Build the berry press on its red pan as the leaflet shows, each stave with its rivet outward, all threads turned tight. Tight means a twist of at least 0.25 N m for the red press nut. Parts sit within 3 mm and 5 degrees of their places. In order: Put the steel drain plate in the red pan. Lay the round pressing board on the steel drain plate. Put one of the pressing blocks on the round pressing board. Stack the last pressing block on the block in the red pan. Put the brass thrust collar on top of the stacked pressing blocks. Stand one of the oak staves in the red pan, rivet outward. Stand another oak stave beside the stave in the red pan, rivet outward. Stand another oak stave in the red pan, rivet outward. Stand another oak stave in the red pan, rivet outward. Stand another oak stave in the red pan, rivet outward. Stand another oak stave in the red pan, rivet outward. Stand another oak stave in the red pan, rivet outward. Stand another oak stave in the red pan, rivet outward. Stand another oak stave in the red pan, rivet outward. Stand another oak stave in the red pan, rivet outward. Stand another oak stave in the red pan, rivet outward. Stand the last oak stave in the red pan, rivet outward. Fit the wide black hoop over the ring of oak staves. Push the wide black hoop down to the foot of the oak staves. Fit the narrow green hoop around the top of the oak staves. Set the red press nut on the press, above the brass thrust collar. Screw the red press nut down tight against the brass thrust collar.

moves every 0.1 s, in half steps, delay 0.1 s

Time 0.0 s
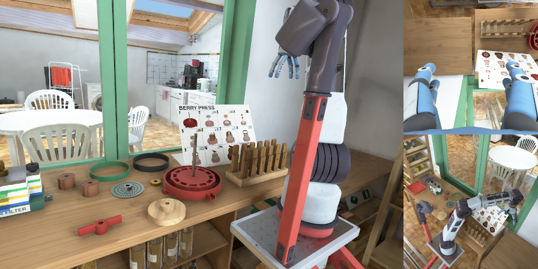C516 R599502533500600500416500445126t518426647i518574647m482574647r482426647e593458441

hold
B500500503
B500500510
B500499520
B500499531
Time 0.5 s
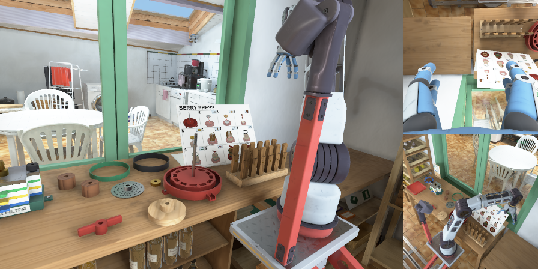C516 R595502532500600500418500443126t518426647i518574647m482574647r482426647e591458440

B500499541
B500499551
B500498559
B500498567
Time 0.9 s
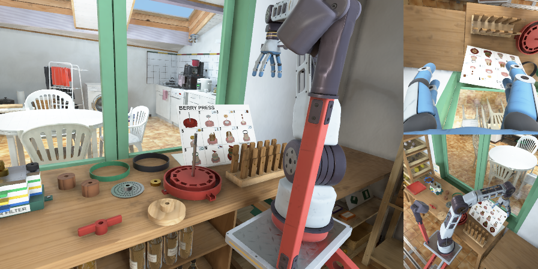C516 R574502528500600500425500434126t518426647i518574647m482574647r482426647e583458436

B499498573
B499498578
B500497582
B499497585
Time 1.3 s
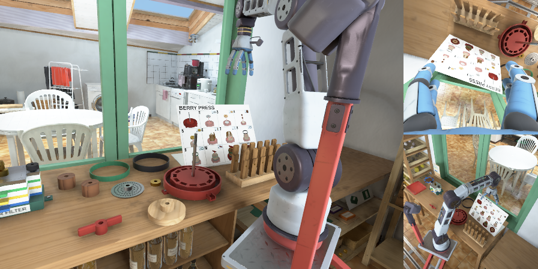C516 R534502510500600500443500418126t518426647i518574647m482574647r482426647e562458422

B498497586
B499497585
B499497584
B499498581
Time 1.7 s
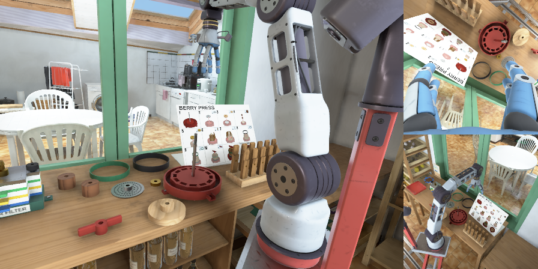C516 R499502483500600500464500407126t518426647i518574647m482574647r482426647e548458404

B499499577
B499499571
B498499565
B498498557
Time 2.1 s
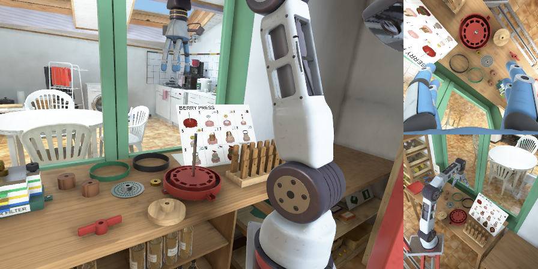C516 R475502454500600500484500401126t518426647i518574647m482574647r482426647e539458387

B499498549
B500499539
B499500529
B499500518
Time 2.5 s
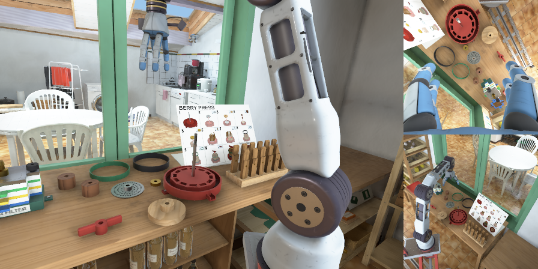C516 R464502435500600500496500400126t518426647i518574647m482574647r482426647e536458376

hold
hold
hold
hold
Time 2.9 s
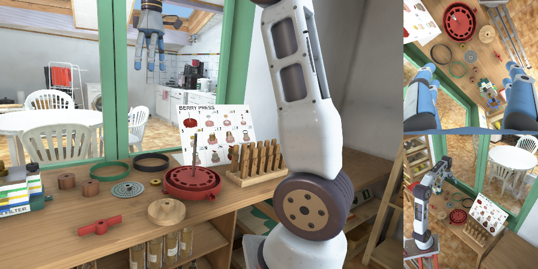C516 R463502433500600500497500400126t518426647i518574647m482574647r482426647e536458375

hold
R498494499499504502500t500503500i500497500m500497500r500503500
R494496498500510506500t500507500i500493500m500493500r500507500
R490530497502520513500t500510500i500491500m500491500r500509500
R487572496503530518500t500510500i500490500m500490500r500510500
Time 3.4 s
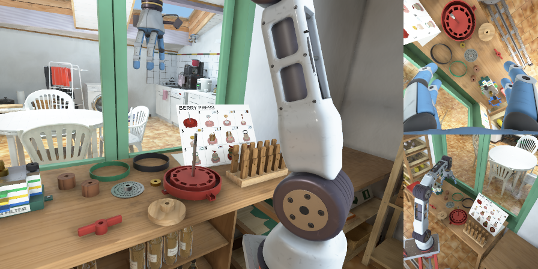C516 R462503433495600500490500400117t518433647i518567647m482567647r482433647e537457374

R483606495504538522500t500509500i500490500m500490500r500510500
R479622494505542524500t500507500i500489500m500489500r500511500
R479628494509544526500t500505500i500489500m500489500r500511500
R477630493512544524500t500505500i500489500m500489500r500511500
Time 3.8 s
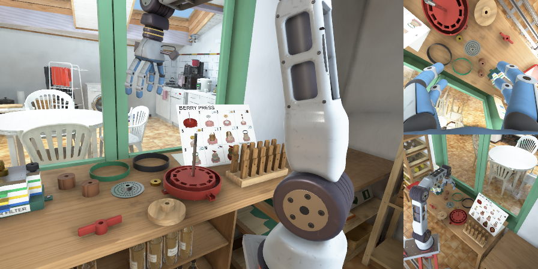C516 R458527432481598507462500407094t518444647i518554647m482554647r482446647e543455368

R478628491514544525500t500506500i500496500m500496500r500504500
R478630491516544523500t500507500i500496500m500496500r500504500
R479622492517542521500t500508500i500496500m500496500r500504500
R479614492515538519500t500504500i500487499m500487499r500513499
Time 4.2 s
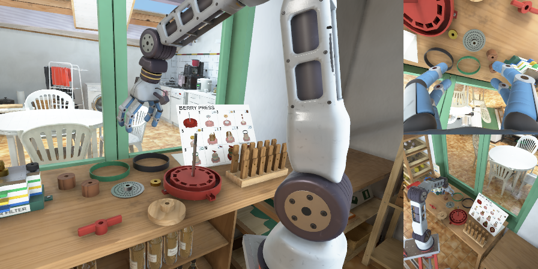C516 R453553431471592525436500423079t518452647i518547647m482547647r482453647e542455367

R481598493515532515500t500497500i500500499m500500499r500500499
R483578493513526512500t500499500i500501500m500501500r500499500
R487566494512524510500t500503500i500498500m500498500r500502500
R488562497510522509500i500501500m500501500r500499500
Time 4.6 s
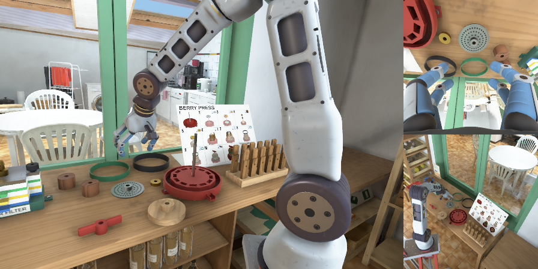C516 R450570430469587539422501438075t518452647i518544647m482544647r482456647e534457369

R488562497510522507500
R487562496510522507500
R487562494510522507500
R487562496510522507500
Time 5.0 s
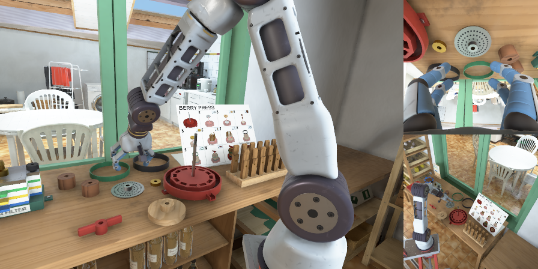C516 R447583430472582550413501450073t518455647i518544646m482544646r482456646e523462371

R488552497510518507500
R490542499508514507500
R494526498505510504500
R496516499
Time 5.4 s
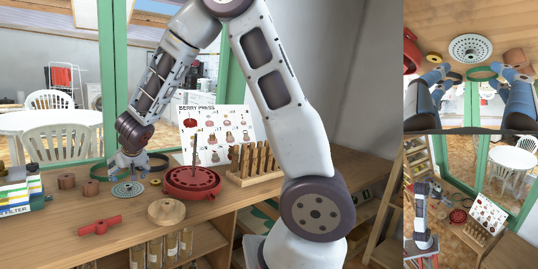C516 R445592429475578557408500460073t518455647i518544646m482544646r482456646e513466373

R498506499502502501500
hold
hold
hold
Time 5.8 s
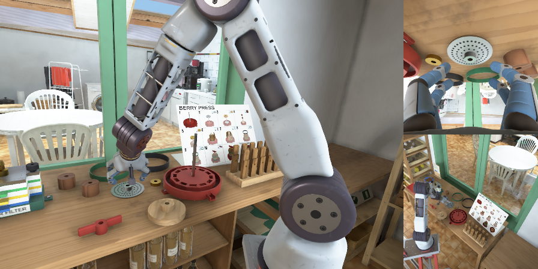C516 R445593429475578558408500461073t518455647i518544646m482544646r482456646e512467373

hold
R498498501500514500500
R495498503500530500500
R489500503500556500500
R486500504500576500500
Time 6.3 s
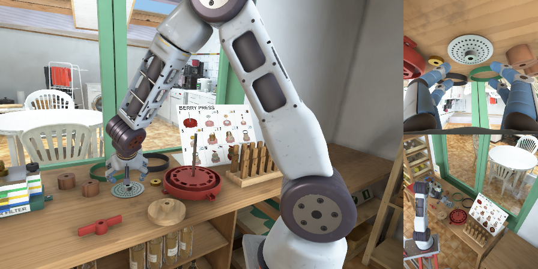C516 R445592430487578562402500480073t518455647i518544646m482544646r482456646e508469372

R483500501500588500500
R485500502500586500500
R487502501500566500500
R493502502500542500500
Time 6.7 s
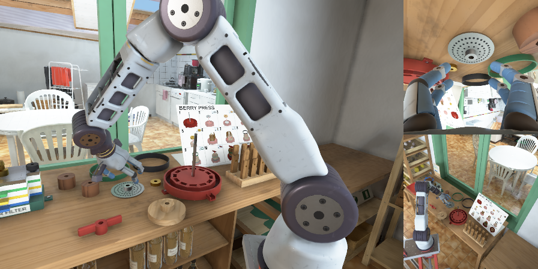C516 R443592430522578559407500536073t518455647i518544646m482544646r482455646e495479373

R498498501500522500500
R498500501500510500500
R499498502500504500500
hold
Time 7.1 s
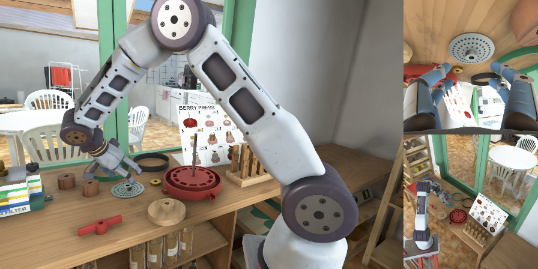C516 R442592430529578556411500546073t518455647i518544646m482544646r482455646e493481374

R500500500
hold
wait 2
R494502492
R487502486
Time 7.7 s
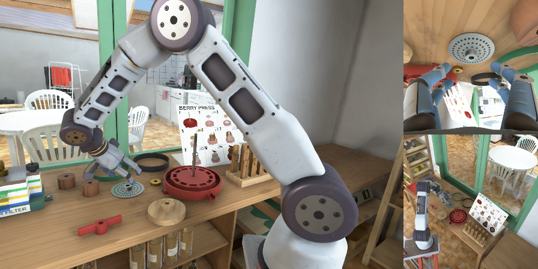C516 R442592430529578556411500546073t518455647i518544646m482544646r482455646e493482374

R489502487
R495500494
hold
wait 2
R508500509502500501500
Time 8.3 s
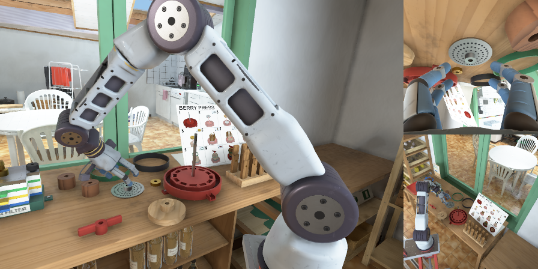C516 R440592428529578556411500546073t518455647i518544646m482544646r482455646e492482373

R516498517
R514498517
hold
hold
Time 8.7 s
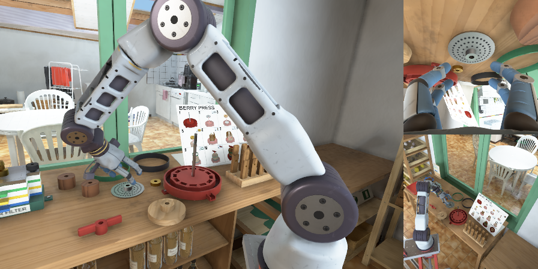C516 R443592431528577556411499546073t518455647i518544646m482544646r482455646e493481374

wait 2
R501510504t500503499i500496500m500496500r500504500
R504524509t500506499i500493500m500493500r500507500
R507538519t500509500i500490500m500490500r500510500
R510546524498498499500t500510500i500489500m500489500r500511500
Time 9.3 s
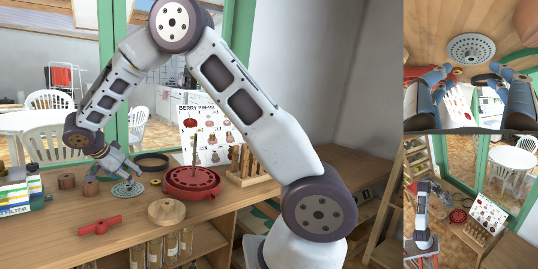C516 R443596432529577556411500546061t518461646i518539646m482539646r482461646e491483376

R508540523t500511500i500488500m500488500r500512500
R508528517t500511500i500488500m500488500r500512500
R505514510t500511500i500488500m500488500r500512500
Rt500511500i500488500m500488500r500512500
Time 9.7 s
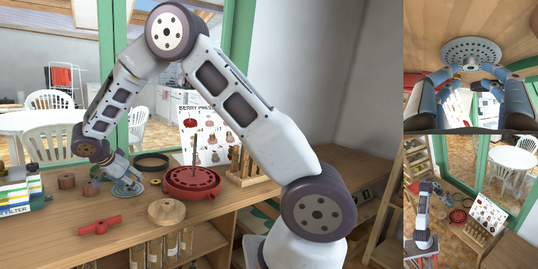C516 R445603436528578556411500545033t518475647i518525646m482525647r482475647e489486379

Rt500511500i500489500m500489500r500511500
Rt500503499i500496499m500496499r500504499
Rt500506497i500490496m500493497r500507497
Rt500510495i500484493m500489494r500511494
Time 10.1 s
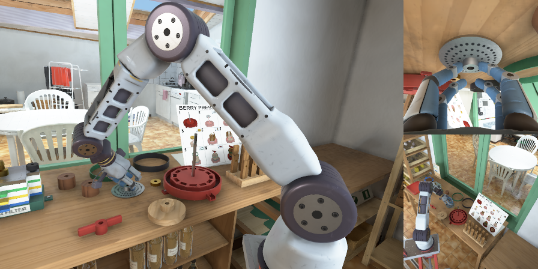C516 R445603436528578556411500545025t518479647i518520647m482515645r482485645e490486379

Rt500507497i500489496m500495497r500505497
R500496500t500504499i500495498m500503501r500497501
R500482500
R505464504
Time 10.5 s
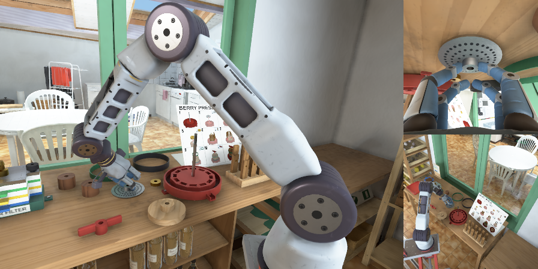C516 R445602436528578556411500545025t518479646i518520646m482512644r482487644e490485379

R523434515t500507498i500492498m500499500r500501500
R543412525
R563398535t500508498i500490498m500496499r500504499
R573400542t500509497i500487496m500495498r500505498
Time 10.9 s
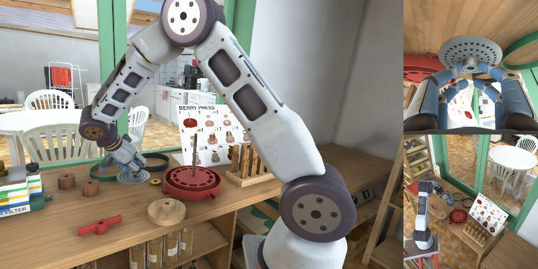C516 R452586441528578556411500545024t518480646i518520646m482512644r482488644e502475378

R578402548t500510497i500485495m500494498r500506498
R578402548t500511496i500484494m500494498r500506498
R578402546t500512496i500483494m500495498r500505498
R578402546
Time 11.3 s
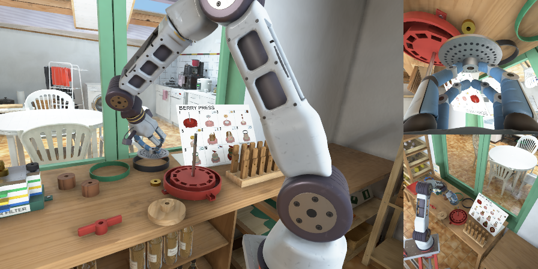C516 R467568449528578556410500545023t518480647i518520646m482507642r482493642e515467377

R575406544
R569414541501502498500
R552438530
R530462519
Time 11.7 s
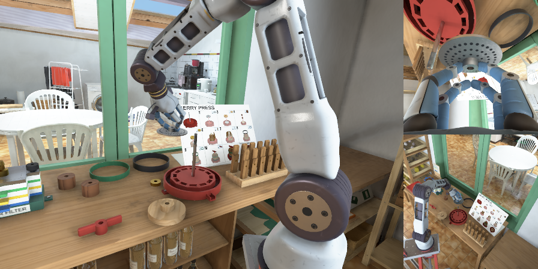C516 R482549459528578556411500545023t518480647i518520646m482507642r482493642e534458374

R514480508
R507488504
hold
hold
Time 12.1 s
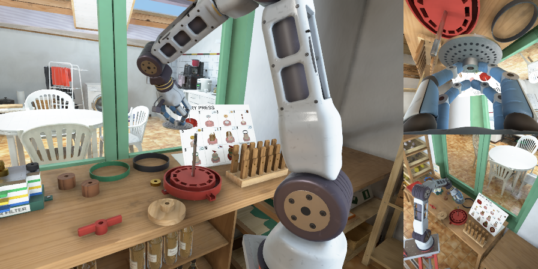C516 R485546460529578556411500545023t518480647i518520646m482507642r482493642e535458373

hold
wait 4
R517500490
R537502481
R563502468
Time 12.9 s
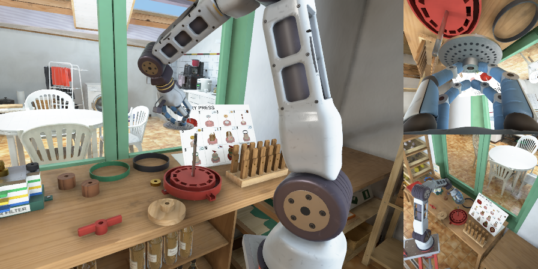C516 R487546459529578556411500545023t518480647i518520646m482507642r482493642e536458373

R576506462
R571510464
R547518476
R522522488
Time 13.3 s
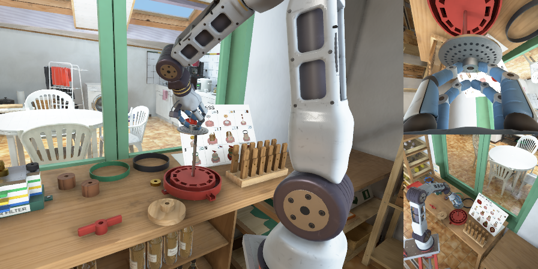C516 R501549452529578556411500545023t518480647i518520646m482507642r482493642e548454365

R507520496
hold
R500504500
hold
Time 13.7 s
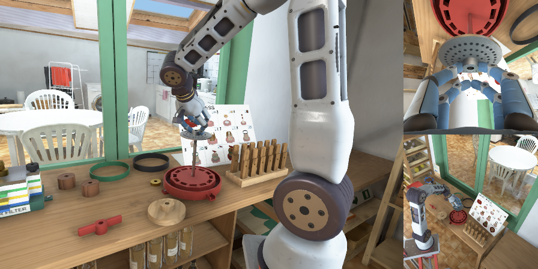C516 R502552451529578556411500545023t518480647i518520646m482507642r482493642e547454365

hold
R500516500
R500538500
R500570500
R500592500
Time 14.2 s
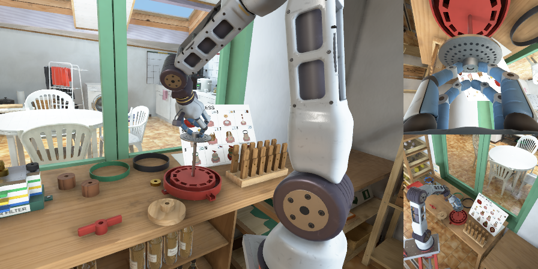C516 R502557451529578556411500545023t518480647i518520646m482507642r482493642e544455368

R498606499
R500608500
R501606498
R501598498
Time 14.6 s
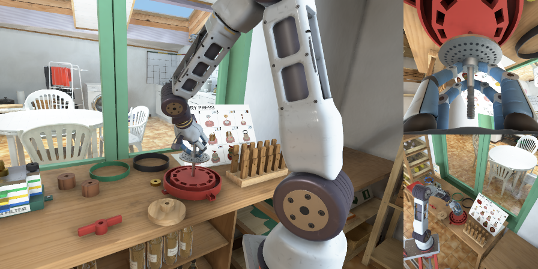C516 R502575451529577556411500545023t518480647i518520646m482507642r482493642e535458375

R501574498
R500546500
R500520500
hold
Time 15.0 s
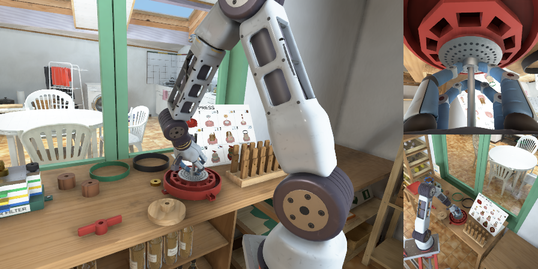C516 R502592451529577556411500545023t518480647i518520646m482507642r482493642e524464384

hold
R500504500
R500506500
R500506500
hold
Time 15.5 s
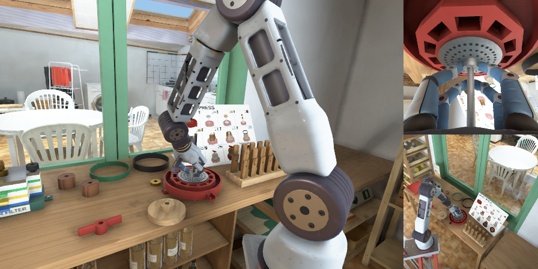C516 R502592451529578556411500545023t518480647i518519646m482507642r482493642e524464384

hold
Rt500506498i500492498m500498500r500502500
R502502501t501500500i500499500m500499500r500501500
Rt500499500i500501500m500501500r500499500
hold
Rt500499500i500501500m500501500r500499500
R500502500t500499500i500501500m500502500r500498500
Rt500495500i500505500m500506500r500494500
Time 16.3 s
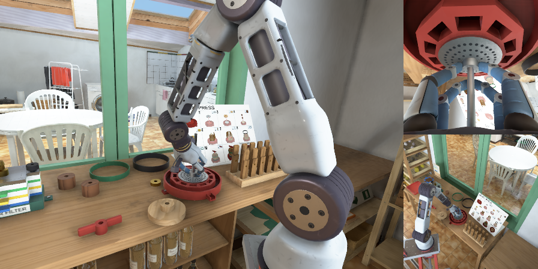C516 R502592451529578556411500545026t518478647i518521646m482508643r482492643e524464384

R500500500t500490499i500510500m500515502r500485502
R497490495t500486499i500516500m500519503r500481503
R494478486t500487500i500519500m500520503r500480503
R481474459t500490500m500518502r500482502
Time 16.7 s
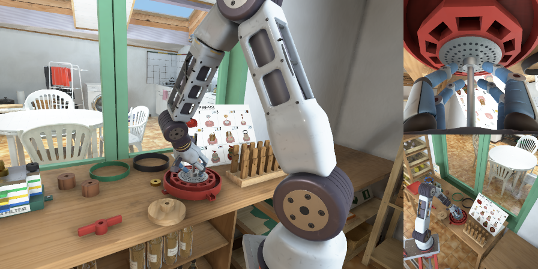C516 R501590450529578556411500545054t518465646i518535646m482526645r482474645e525463382

R466478430t500492500i500509500m500515501r500485501
R454486401t500491500i500508500m500514500r500486500
R450494386t500490500i500509500m500513500r500487500
R449506375t500491500i500508500m500511500r500489500
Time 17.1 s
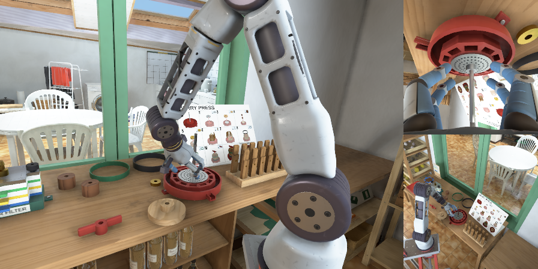C516 R494587435529577556411500545074t518455646i518545646m482542646r482458646e525462375

R451514373t500496500
R452518378i500501500
R458516388499500502500
R468512416
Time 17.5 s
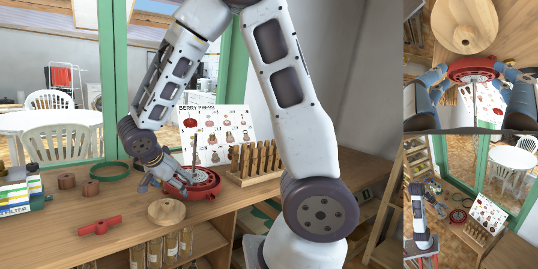C516 R483590407528577557411500545086t518449646i518551646m482551646r482449646e518463361

R481508449
R490506476
R495502488
hold
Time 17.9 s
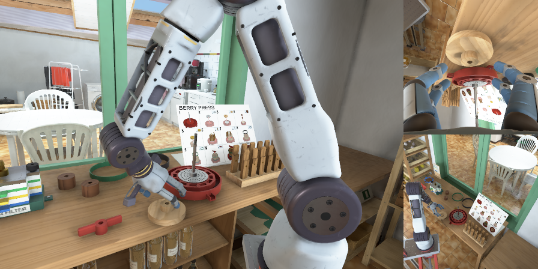C516 R481591400528578557411499545085t518449646i518551646m482551646r482449646e515463358

hold
R500500500
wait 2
R504508507t500505500i500496500m500496500r500504500
R509518513t500509500i500492500m500493500r500507500
R515530521501500498500t500511500i500489500m500490500r500510500
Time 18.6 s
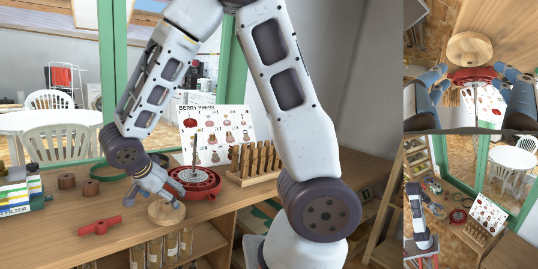C516 R481592400528578556411499545081t518452646i518549646m482549646r482451646e514464359

R516536525t500509500i500488500m500489500r500511500
R514534525i500488500m500488500r500512500
R510524517t500505500i500488500m500488500r500512500
R505514510t500507500i500489500m500488500r500512500
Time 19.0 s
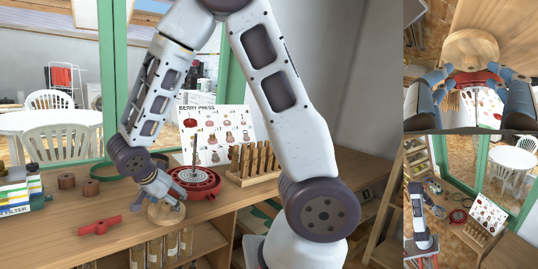C516 R484598405529577557411500545057t518462646i518535646m482536646r482464646e510467362

Rt500510500i500489500m500488500r500512500
Rt500511500i500489500m500488500r500512500
Rt500511500i500489500m500488500r500512500
Ri500489500m500494500r500506500
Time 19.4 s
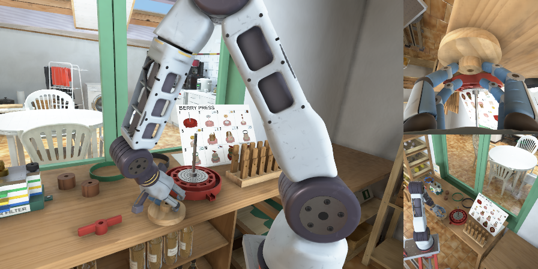C516 R484599406528577557411500545036t518473647i518526646m482522647r482478647e510467362

Rt500498500i500501500m500495500r500505500
Rt500504499i500495499m500497499r500503499
R502500501t500509498i500489497m500491497r500509497
R502486501t500514496i500483495m500486494r500514494
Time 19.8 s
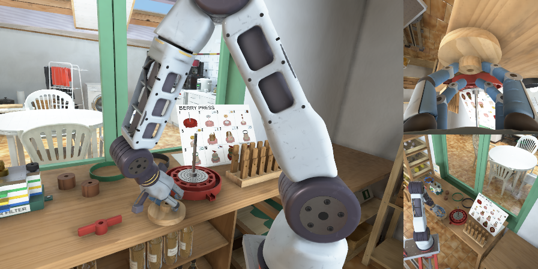C516 R484599406528577557411499545036t518473647i518526647m482516646r482484646e510467362

R502466501t500512497m500490496r500510496
R501430502t500507498i500489497m500499500r500501500
R502398509t500505499i500491498m500504502r500496502
R507378519t500507498i500489497m500502501r500498501
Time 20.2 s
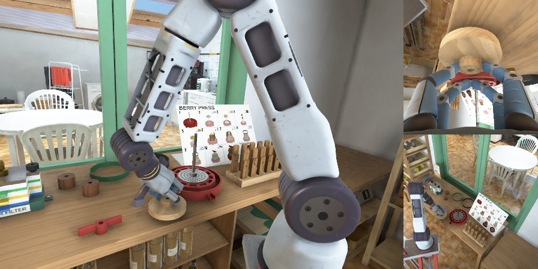C516 R485590406529577557411500545034t518475647i518525647m482507643r482492643e521461361

R510374530t500509497i500487496m500499499r500501499
R517376542t500510497i500485496m500497498r500503498
R520382554t500511497i500484495m500495498r500505498
R526390568t500512496i500482494m500495498r500505498
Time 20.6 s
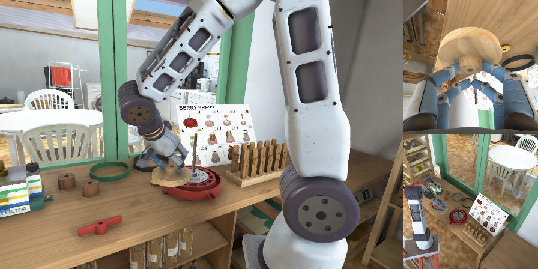C516 R487564413528578556411500545034t518475647i518525647m482507643r482493643e542454359

R531400580i500481494m500495498r500505498
R537420594
R541442603
R541468610
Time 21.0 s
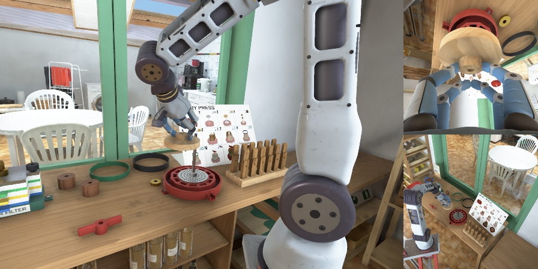C516 R494546430528578556411500545033t518475647i518525647m482506643r482494643e552453358

R540490605
R530504577
R518506547
R506506523
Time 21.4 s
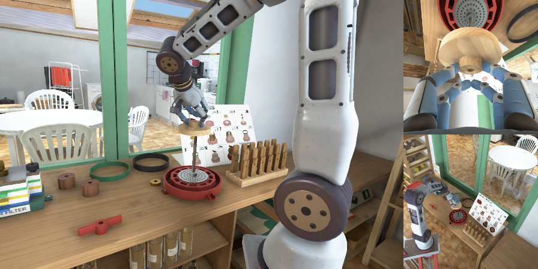C516 R501543449528578556411500545033t518475647i518525647m482506643r482494643e551453362

R503506511
R501502502
hold
hold
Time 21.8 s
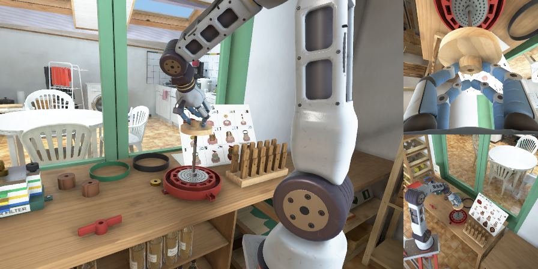C516 R502544451529577556411500545033t518475647i518525647m482506643r482494643e550453363

R500508500
R498516499
R498518501
R500514500
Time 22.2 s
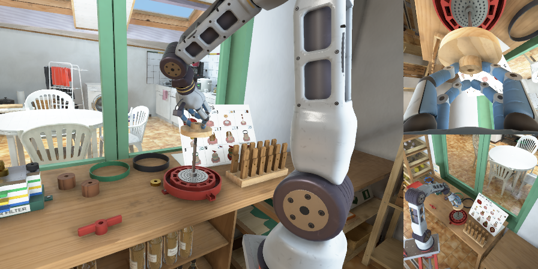C516 R502547451529577556411500545033t518475647i518525647m482506643r482494643e549454363

R500510500
R500504500
hold
hold
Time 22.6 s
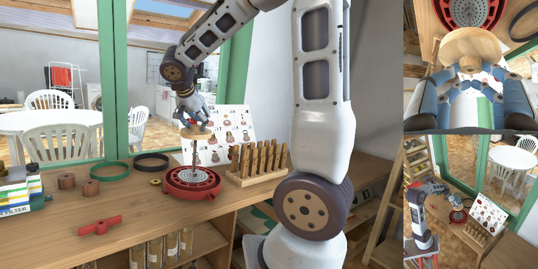C516 R502548451529577557411500545033t518475647i518525647m482506643r482494643e549454364

R500514500
R500534500
R500562500
R501582498
